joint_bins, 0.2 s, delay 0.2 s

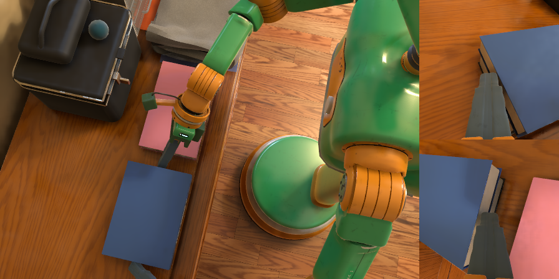R joints 65 0 -84 75 -124 50 71, 411 158 48, 28 57 -77, 18 -82 -54, 0. L joints -7 47 28 74 -84 64 -54, 409 380 50, 74 -38 -55, -30 -93 22, 0. Torso joints 743. Camera 277 305 879, 6 -26 -96, -97 -22 0

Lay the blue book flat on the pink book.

129 131 129 134 127 131 131 0 127 130 130 131 129 129 131 1 128
